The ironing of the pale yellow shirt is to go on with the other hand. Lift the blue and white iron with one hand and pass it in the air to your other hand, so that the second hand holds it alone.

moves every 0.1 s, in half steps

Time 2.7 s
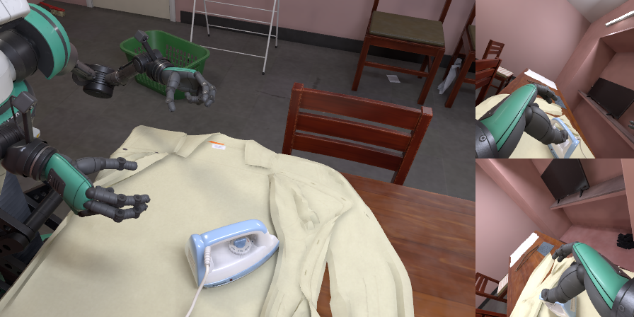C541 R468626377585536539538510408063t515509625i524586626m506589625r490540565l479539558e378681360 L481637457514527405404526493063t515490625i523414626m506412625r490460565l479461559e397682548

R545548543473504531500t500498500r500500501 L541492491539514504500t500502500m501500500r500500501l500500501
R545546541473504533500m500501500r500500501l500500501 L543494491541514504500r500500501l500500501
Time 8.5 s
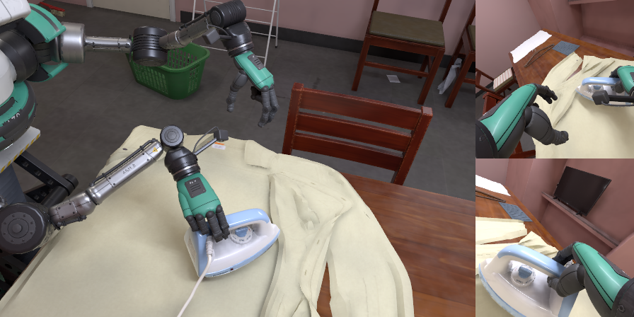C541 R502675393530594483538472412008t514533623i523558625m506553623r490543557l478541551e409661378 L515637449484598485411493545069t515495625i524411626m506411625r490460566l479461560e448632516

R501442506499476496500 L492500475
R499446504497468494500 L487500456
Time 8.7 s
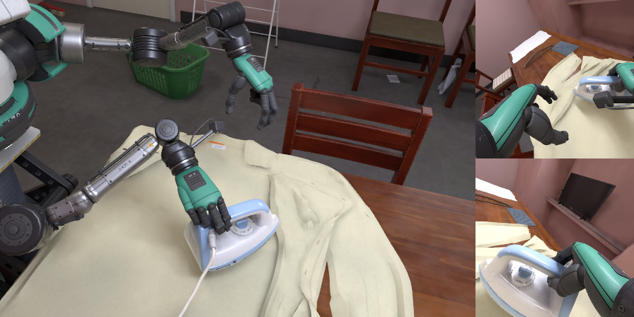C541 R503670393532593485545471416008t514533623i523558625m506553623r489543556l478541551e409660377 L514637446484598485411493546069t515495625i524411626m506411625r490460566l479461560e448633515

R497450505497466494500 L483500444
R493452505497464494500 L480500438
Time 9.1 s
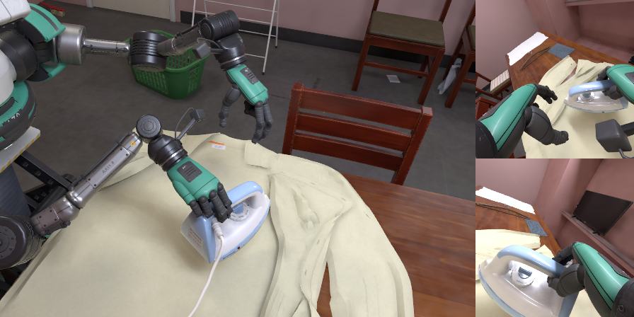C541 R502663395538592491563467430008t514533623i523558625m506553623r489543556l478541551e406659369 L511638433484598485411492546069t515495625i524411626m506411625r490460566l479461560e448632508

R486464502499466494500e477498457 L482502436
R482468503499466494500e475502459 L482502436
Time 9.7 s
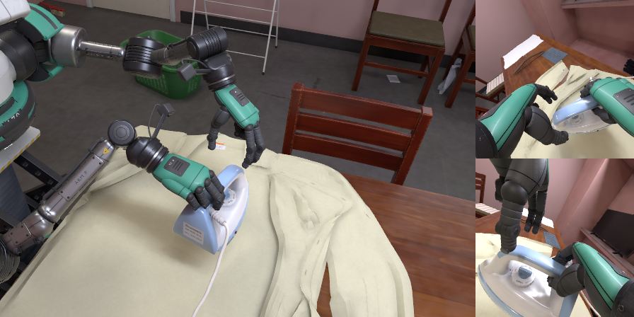C541 R498656396542591502581463453007t515533623i523558625m506553623r489543556l478541551e398660358 L506638414484598485411492546069t515495625i524411626m506411625r490460566l479461560e448630495

R488488502500484498500 L488500461
L493500481
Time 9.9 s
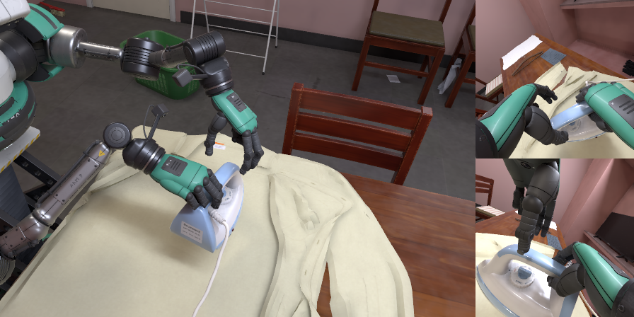C541 R497656396542591503583463458006t516534622i523557625m506552623r489543556l478541551e397660356 L505639410484598485411492546069t515495625i524411626m506411625r490460566l479461560e447629492

L497498494
hold
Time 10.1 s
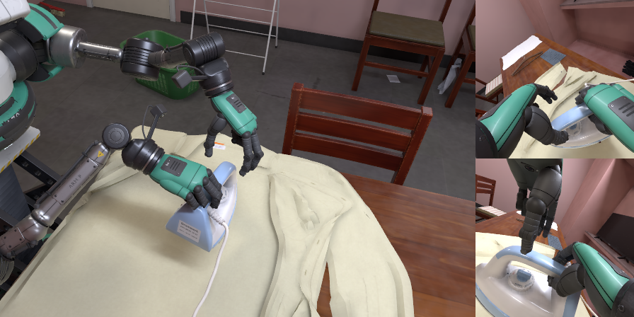C541 R497656396542591503583463458005t515534622i523556625m506551622r489543556l478541551e397660356 L505639410484598485411493546069t515495625i524411626m506411625r490460566l479461560e447629491

hold
hold
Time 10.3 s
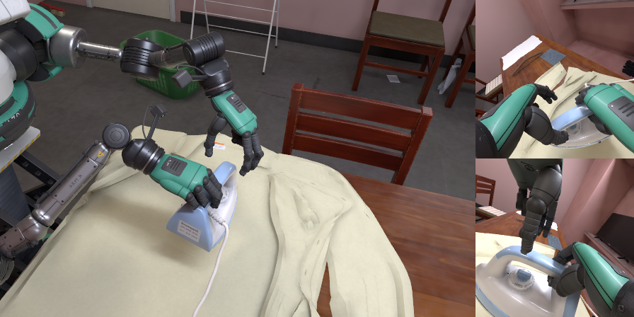C541 R497656396542590503583463458005t515534622i523556625m506551622r489543556l478541551e397660356 L505639410484598485411493546069t515495625i524411626m506411625r490460566l479461560e447629491

R496492501
hold
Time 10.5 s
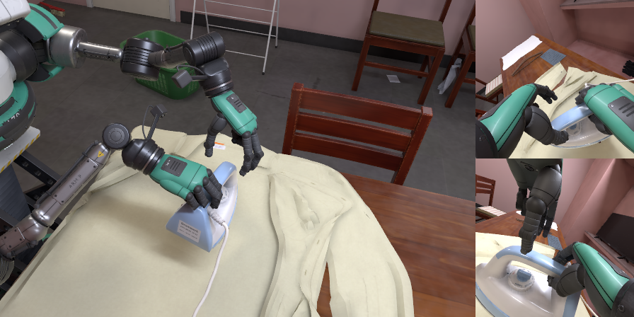C541 R497656396543590503583463458005t515534622i523556625m506551622r489543556l478541551e397660356 L505639410484598485411493546069t515495625i524411626m506411625r490460566l479461560e447629491

Rm500499500 L494496503
hold
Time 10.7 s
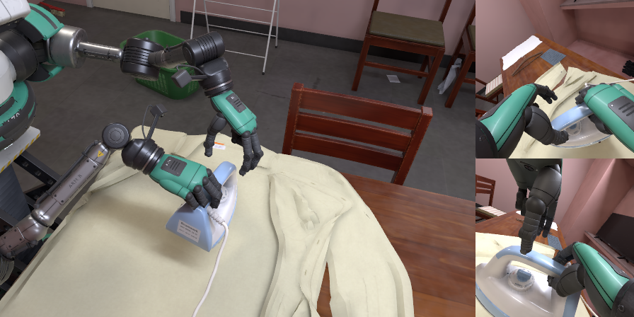C541 R497656396543590503583463458005t515534622i523556625m506552623r489543556l478541551e397660356 L504638410484598485411493546069t515495625i524411626m506411625r490460566l479461560e447629491

hold
hold
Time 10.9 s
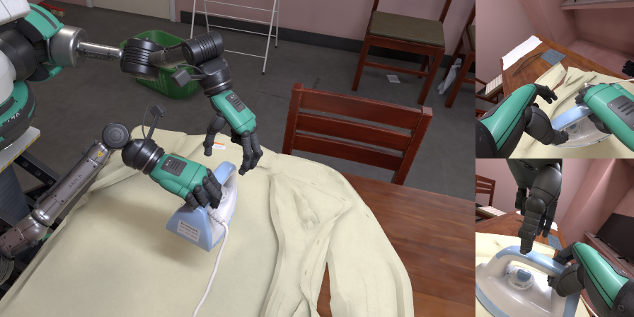C541 R497656396543590503583463458005t515534622i523556625m506552623r489543556l478541551e397660356 L504638410484598485411493546069t515495625i524411626m506411625r490460566l479461560e447629491

hold
L491506495497498496500t500498500i500503500m500504500
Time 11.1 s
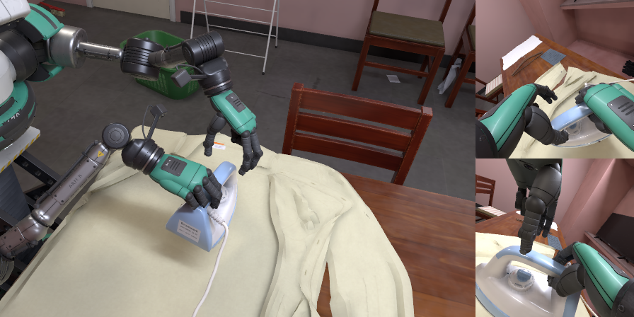C541 R497656396542590503583463458005t515534622i523556625m506552623r489543556l478541551e397660356 L504638410484598485411493546069t515495625i524411626m506411625r490460566l479461560e447629491

L485516492495496495500t500497500i500504500m500505500
L482528489493496495500t500496500i500504500m500505500
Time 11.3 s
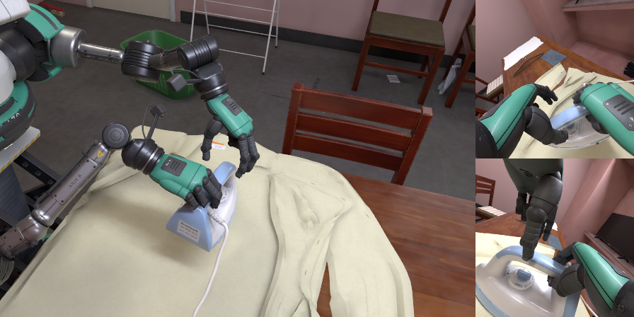C541 R497656396543590503583463458005t515534622i523556625m506552623r489543556l478541551e397660356 L503641409487598483410496544064t515493625i524414626m506415625r490460566l479461560e447631492

L484534488493498495500i500504500m500505500e501528518
L488538488t500497500i500504500m500505500
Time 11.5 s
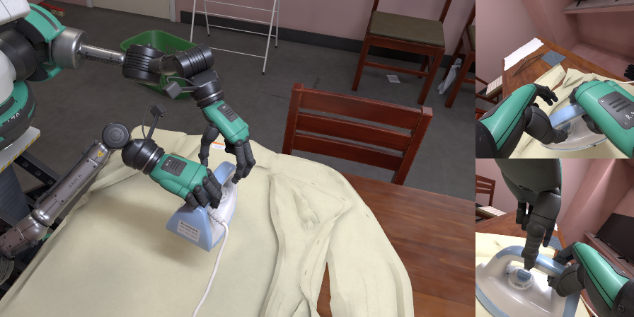C541 R497656396543590503583463458005t515534622i523556625m506552623r489543556l478541551e397660356 L502645408488597480410498544059t515491625i524417626m506418625r490460566l479461560e447635494

Rt503518494 L488538490t500497500i500504500m500505500
L491534491t500496500i500505500m500505500
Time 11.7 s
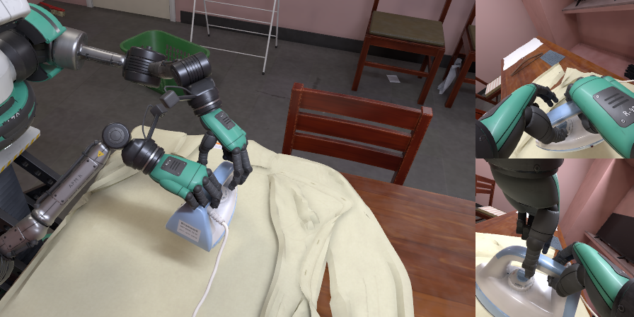C541 R497656396543590503583463458005t515534622i523556625m506552623r489543556l478541551e397660356 L501649407488597480410498544055t515489625i524419626m506421625r490460566l479461560e447637495

L493530493i500505500m500505500
L495520495t500496500i500505500m500505500
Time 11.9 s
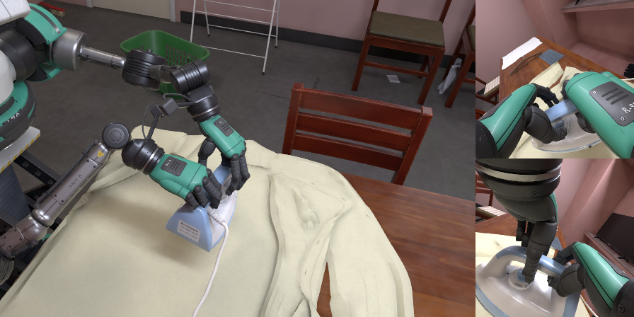C541 R497656396542590503583463458005t515534622i523556625m506552623r489543556l478541551e397660356 L500651406488597480410498544049t515487625i524423626m506424625r490460566l479461560e447639495

L496514499t500496500i500505500m500505500
L498506500t500496500i500506500m500505500
